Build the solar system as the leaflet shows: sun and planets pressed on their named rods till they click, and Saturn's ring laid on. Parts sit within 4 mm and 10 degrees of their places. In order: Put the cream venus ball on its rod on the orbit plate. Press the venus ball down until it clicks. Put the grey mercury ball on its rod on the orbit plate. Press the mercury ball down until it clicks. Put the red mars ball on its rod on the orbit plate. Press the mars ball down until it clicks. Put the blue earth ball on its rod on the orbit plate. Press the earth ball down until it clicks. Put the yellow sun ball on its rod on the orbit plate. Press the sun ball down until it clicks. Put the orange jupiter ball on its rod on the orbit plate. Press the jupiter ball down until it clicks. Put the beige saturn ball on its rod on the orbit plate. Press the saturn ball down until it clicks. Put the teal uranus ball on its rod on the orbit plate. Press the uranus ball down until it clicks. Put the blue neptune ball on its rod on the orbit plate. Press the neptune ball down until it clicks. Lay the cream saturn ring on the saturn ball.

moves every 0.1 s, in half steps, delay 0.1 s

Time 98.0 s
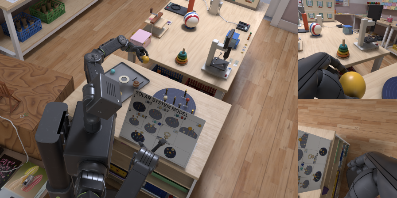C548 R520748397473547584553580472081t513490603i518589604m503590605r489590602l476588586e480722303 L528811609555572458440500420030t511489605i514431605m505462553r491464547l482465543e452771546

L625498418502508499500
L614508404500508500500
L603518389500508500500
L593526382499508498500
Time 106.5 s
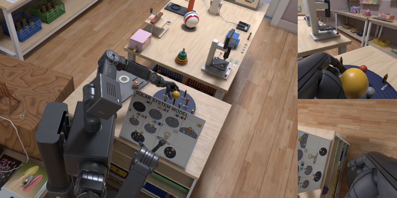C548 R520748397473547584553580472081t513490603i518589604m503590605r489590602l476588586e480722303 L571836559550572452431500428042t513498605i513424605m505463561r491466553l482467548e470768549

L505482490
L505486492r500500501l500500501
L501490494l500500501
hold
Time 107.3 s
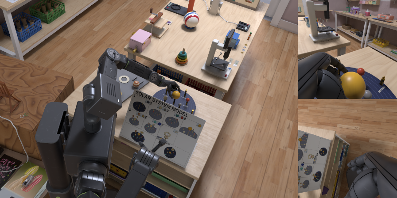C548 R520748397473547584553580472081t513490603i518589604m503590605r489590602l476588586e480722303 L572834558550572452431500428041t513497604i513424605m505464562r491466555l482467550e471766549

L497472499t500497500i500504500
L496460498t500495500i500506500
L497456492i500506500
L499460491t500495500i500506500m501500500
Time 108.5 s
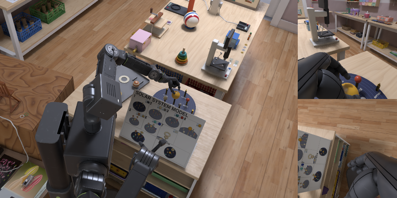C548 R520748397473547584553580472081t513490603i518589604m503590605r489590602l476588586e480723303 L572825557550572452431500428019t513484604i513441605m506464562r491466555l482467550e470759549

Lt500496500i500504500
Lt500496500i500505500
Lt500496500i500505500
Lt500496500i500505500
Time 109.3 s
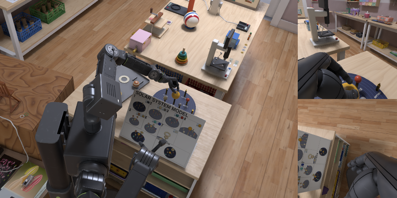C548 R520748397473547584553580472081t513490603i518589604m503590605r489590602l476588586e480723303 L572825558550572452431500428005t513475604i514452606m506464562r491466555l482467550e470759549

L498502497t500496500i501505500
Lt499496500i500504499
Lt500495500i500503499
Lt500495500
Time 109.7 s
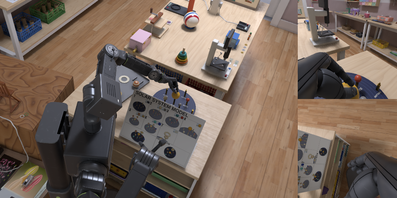C548 R520748397473547584553580472081t513490603i518589604m503590605r489590602l476588586e480723303 L572826557550572452431500428000t513470604i514458605m506464562r491466555l482467550e470759549

Lt500495500
Lt500495500
Lt500497499i500501500
L498500504t501487495i502512495m500500499r500500499l500500499
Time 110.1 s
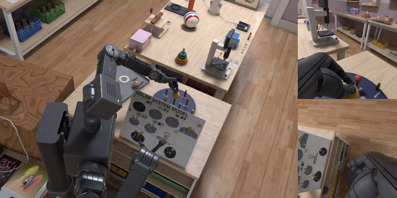C548 R520748397473547584553580472081t513490603i518589604m503590605r489590602l476588586e480723303 L572826557550572452431500428000t512467605i514456605m506464562r491466555l482467550e470759549

L500502512t501494498i501506498m500500497r500500498l501500498
L500506514t501496499r500500498
L501512509m500500497r500500498l501500498
L499516506i501504499m500500498r500500498
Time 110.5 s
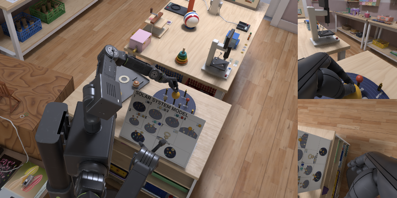C548 R520748397473547584553580472081t513490603i518589604m503590605r489590602l476588586e480723303 L573827559550572452431500428000t513467605i514458605m506464559r492466553l483467548e470761549

L497522499m500500498r500500498
L499524498t500486494i503514494l500499499
Lt500476488i505525487m500500498r500499498
L500516500501500502500t501471484i506529482m500500498l500500498
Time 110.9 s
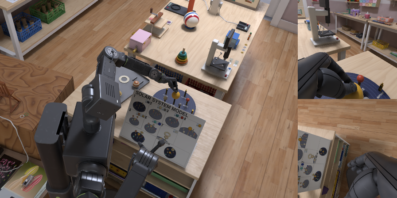C548 R519748396474547584553580472081t513490603i518589604m503590605r489590602l476588586e480723303 L572828559551571452431501428000t516465604i514458605m506464557r492465551l482466546e470763549

L500504500i506528483m500500498r500500498l500500498
L499494498t500475487i505525485l500500499
L501486497t498488494i502511494m500500502r500500502l500500501
L500484496t496504500i499495500m500500505r500500502l500501503
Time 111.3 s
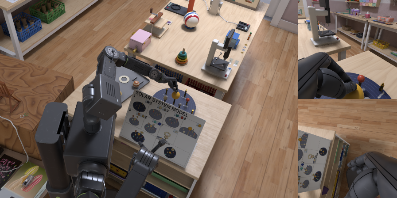C548 R520748397473547584553580472081t513490603i518589604m503590605r489590602l476588586e480723303 L572827560550572452431500428000t516465604i514458605m506464556r492465550l482466545e470762549

L498484497t497510500i499489500m500500505r500501505
Lt498509501m500500505
Lm500500502r500500504l500500501
Lm500500502r500500502l500500501
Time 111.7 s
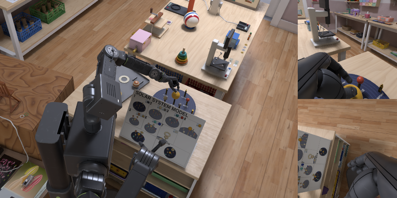C548 R520748397473547584553580472081t513490603i518589604m503590605r489590602l476588586e480723303 L572826559550572452431500428005t513473604i513448605m506464562r492466555l482467548e469761549

Ll501500501
L499496498l501500501
L499476498l500500501
L497450499t500503500i499497500l500500501
L494414502t500509500i499491500l500500501
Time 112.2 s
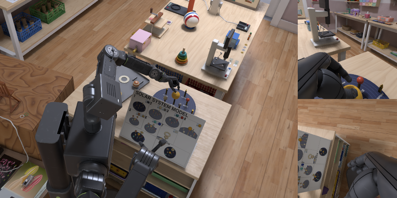C548 R520748397473547584553580472081t513490603i518589604m503590605r489590602l476588586e480723303 L573824559550572452431500428006t513474605i513447605m506464563r492466556l482467549e469759549

L489386505500498500500t500514500i499486500
L476370515t500517500i500483500
L460370530500498500500t500514500i500486500
L436402553501498502500
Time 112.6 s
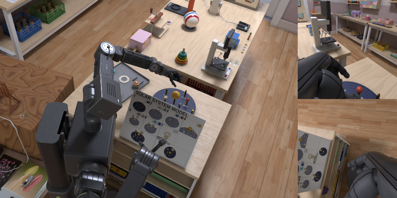C548 R520748397473547584553580472081t513490603i518589604m503590605r489590602l476588586e480723303 L571807561551572453432500427030t512490605i512430605m506464563r492466556l482467550e461753548

L415442571501498502500
L401490582502498503500
L393528585t500501500
L392554580503498501500
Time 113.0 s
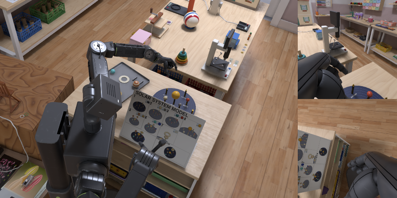C548 R520748397473547584553580472081t513490603i518589604m503590605r489590602l476588586e480723303 L558798573550573454433500426039t512496605i512425605m506464563r492466556l482467550e451754546

L393570573503496501500
L393580566504492502500
L393588559502486503500
L395594551502484503500
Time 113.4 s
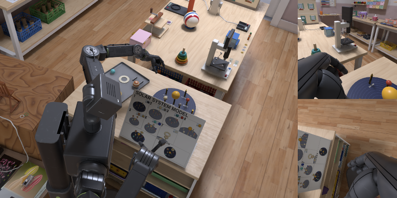C548 R520748397473547584553580472081t513490603i518589604m503590605r489590602l476588586e480723303 L541809585551574457435501424040t512497605i512425605m506464563r492466556l482467550e443763543

L395598543502480503500
L398602537502480503500
L400604533502478503500
L405604530502478503500
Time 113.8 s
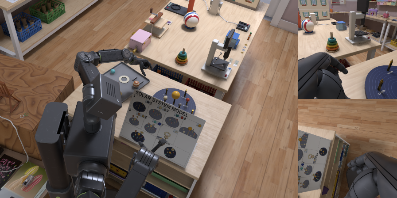C548 R520748397473547584553580472081t513490603i518589604m503590605r489590602l476588586e480723303 L524826593554575463443500418040t512497605i512425605m506464563r492466556l482467550e436772540

L412600525502480503500
L426592521
L441582516
L463566509
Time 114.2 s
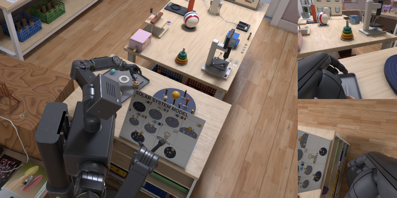C548 R519748397473547584553580472081t513490603i518589604m503590605r489590602l476588586e480723303 L511842598557576469451501413040t512497605i512425605m506464563r492466556l482467550e433783536

L482550505
L493530500
L497514499
hold
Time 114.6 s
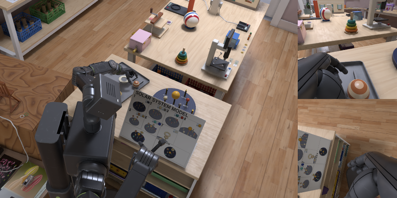C548 R520748397473547584553580472081t513490603i518589604m503590605r489590602l476588586e480723303 L507850599557576469452500412040t512497605i512425605m506464563r492466556l482467550e435788534

hold
hold
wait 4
L506508494
L511516488
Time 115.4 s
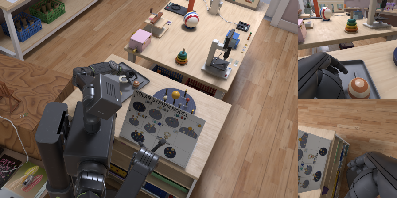C548 R520748397473547584553580472081t513490603i518589604m503590605r489590602l476588586e480723303 L507850599557576469452500412040t512497605i512425605m506464563r492466556l482467550e435788534

L516522488
L516522488
L512516490
L509510492
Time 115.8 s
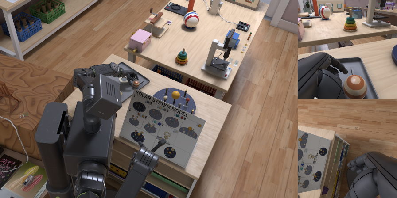C548 R520748397473547584553580472081t513490603i518589604m503590605r489590602l476588586e480723303 L510854597557576469452501412040t512497605i512425605m506464563r492466556l482467550e436790534

hold
hold
hold
Lt500499500i500503500
Lt500496500i500505500
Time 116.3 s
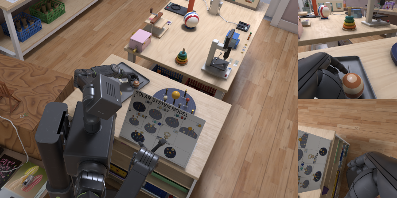C548 R520748397473547584553580472081t513490603i518589604m503590605r489590602l476588586e480723303 L510855596557576469452501412040t512497605i512425605m506464563r492466556l482467550e436791534

Li500505500
Li500505500
Lt500497500i500505500
Lt500497500i500505500
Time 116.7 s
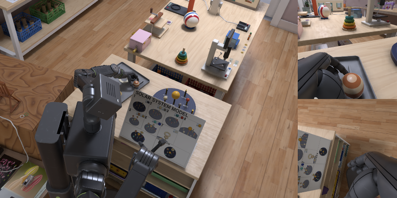C548 R520748397473547584553580472081t513490603i518589604m503590605r489590602l476588586e480723303 L510855596557576469452501412033t512493605i512431605m506464563r492466556l482467550e436791534

Lt500497500i500505500
Lt500496500i500505500
Lt500496500i500502500
Li501504500m500500499
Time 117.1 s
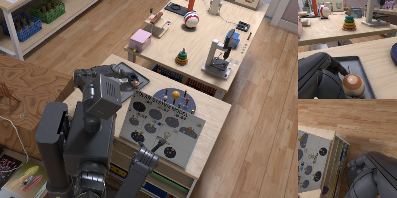C548 R520748397473547584553580472081t513490603i518589604m503590605r489590602l476588586e480723303 L510855596557576469452501412028t512490605i512436605m506464563r492466556l482467550e436791534

Lt500491499i501509499m500500498r500500498l500499499
Lt501485498i502515497m500500497l501500498
Lm500500497r500500497l501500498
L500500500t501483497i502517496m500500497l501500498
Lm500500497r500500498l500500498
Lr500500498l500500498
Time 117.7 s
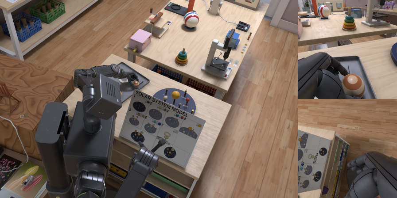C548 R520748397473547584553580472081t513490603i518589604m503590605r489590602l476588586e480723303 L511855596557576469452500412026t513489604i513437605m506463557r492467551l482467546e436791534

Lm500500497r500500498l500500498
hold
Lm500500497r500500498l500500498
L499498498
L499494498
L499482498m500499499r500499498l500499499
L499468498
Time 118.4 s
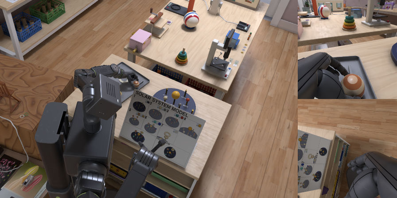C548 R520748397473547584553580472081t513490603i518589604m503590605r489590602l476588586e480723303 L510854596557576469452500412026t513488604i513437605m506463554r492467549l482467544e436790534

L502442499
L502412499
L504384500500500500500r499499499l500499500
L510366501e479394511
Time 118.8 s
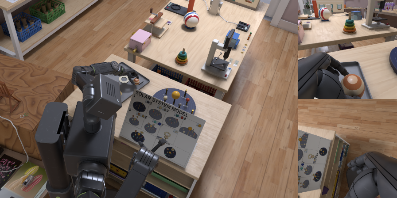C548 R520748397473547584553580472081t513490603i518589604m503590605r489590602l476588586e480723303 L510845597557577470452500412026t512488604i513437605m506463553r492466548l482466543e433781535

L521358503e489392512
L535358506
L556370514499500498500
L579386523499496498500
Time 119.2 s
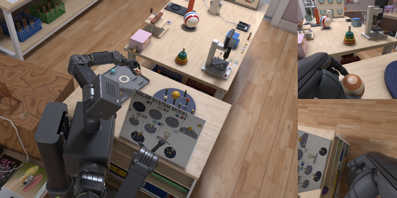C548 R519748397473547584553580472081t513490603i518589604m503590605r489590602l476588586e480723303 L514823598556577470452500412026t512488604i513437605m506462553r491465547l482465543e432764538

L603418527499494498500
L622454524500494500500
L633492508
L632522484
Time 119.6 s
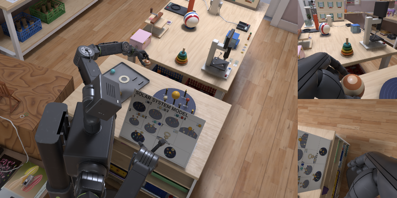C548 R520748397473547584553580472081t513490603i518589604m503590605r489590602l476588586e480723303 L530810602557577471454500411026t512488604i513437605m506462553r491465547l482465543e446757544

L621546456t502484498r500499500
L603560432502502499500
L587570416
L573574413500504500500
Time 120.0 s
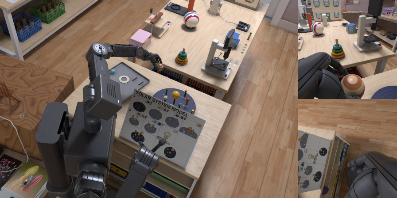C548 R520748397473547584553580472081t513490603i518589604m503590605r489590602l476588586e480723303 L550817595557577471454500411026t513489605i513437605m506462553r491464547l482465543e458756548

L558574420499504498500
L547568432
L532560449
L519550467
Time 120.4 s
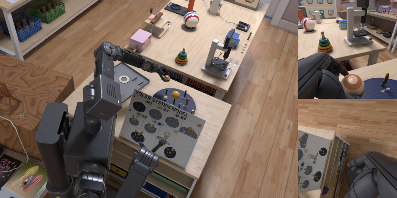C548 R520748397473547584553580472081t513490603i518589604m503590605r489590602l476588586e480723303 L560829583557577470453500412026t513489605i513438605m506462553r491464547l482465543e470754549

L507538481
L502520492
hold
hold
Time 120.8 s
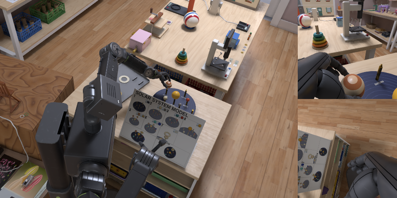C548 R520748397473547584553580472081t513490603i518589604m503590605r489590602l476588586e480723303 L561835580557576469453500412026t513489605i513438605m506462553r491464547l482465543e473755549

hold
hold
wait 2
L494496499
hold
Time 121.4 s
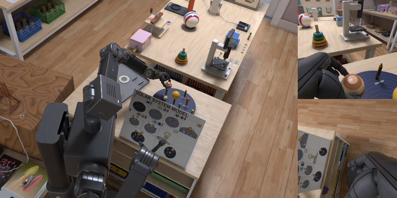C548 R520748397473547584553580472081t513490603i518589604m503590605r489590602l476588586e480723303 L561835580557576469453500412026t513489605i513438605m506462553r491464547l482465543e473755549

hold
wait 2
L497500495
L494502494
L494506494
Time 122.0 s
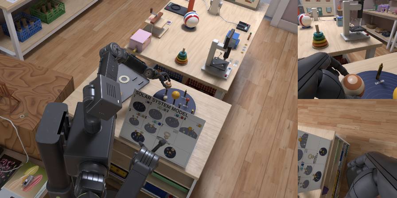C548 R520748397473547584553580472081t513490603i518589604m503590605r489590602l476588586e480723303 L561835580557576469453500412026t513489605i513438605m506462553r491464547l482465543e473755549

L495510496
L498510497
L499510498
hold
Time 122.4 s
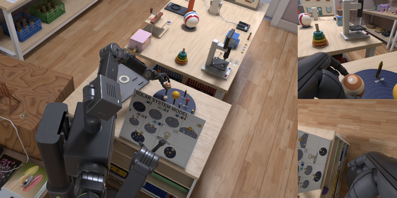C548 R520748397473547584553580472081t513490603i518589604m503590605r489590602l476588586e480723303 L561837580557576469453500412026t513489605i513437605m506462553r491464547l482465543e473756549

hold
hold
hold
Lt501488499i501512498
Lt500496500i500504500
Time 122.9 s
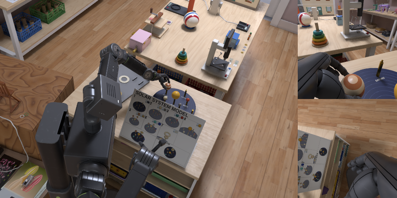C548 R520748397473547584553580472081t513490603i518589604m503590605r489590602l476588586e480723303 L561838580557577469453500412026t513489605i513437605m506462553r491464547l482465543e473757549

Lt500501500i500499500
Lt500501500i500499500
Lt500502500i500499500
Lt500502500i500498500
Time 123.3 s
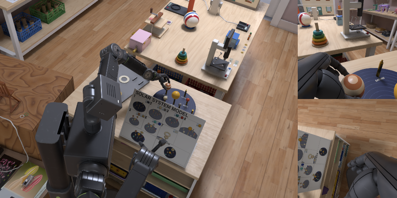C548 R520748397473547584553580472081t513490603i518589604m503590605r489590602l476588586e480723303 L561838580557577469453500412029t513490605i513435605m506462553r491464547l482465543e473757549

Lt500504500i500494500m500500501r500501501l500500501
Lt500502500m500501505r500501504l500501503
Lm500500505r500501503l500501502
Lt500499500m500500505r500501506l501501504
